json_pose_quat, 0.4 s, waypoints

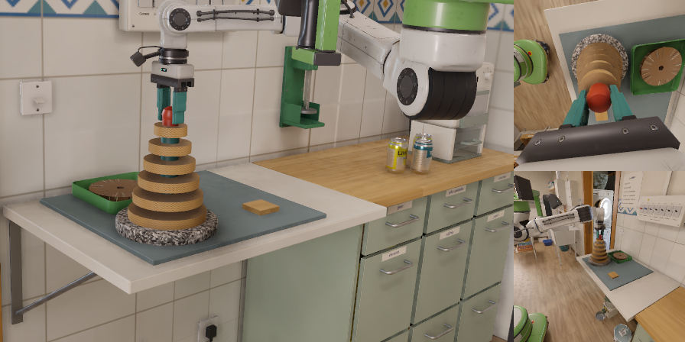R 835 342 281, -1 0 -100, 90 45 0, 40. Base. Camera -682 730 586, 90 -36 -26, -35 -93 7
{"arm": {"position": [0.835, 0.342, 0.281], "rotation": [0.003, -0.527, -0.850, 0.001], "gripper": 0.040}, "base": [0.000, 0.000, 0.000]}

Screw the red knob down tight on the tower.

{"arm": {"rotation": [0.003, -0.646, -0.764, 0.001], "gripper": 0.050}}
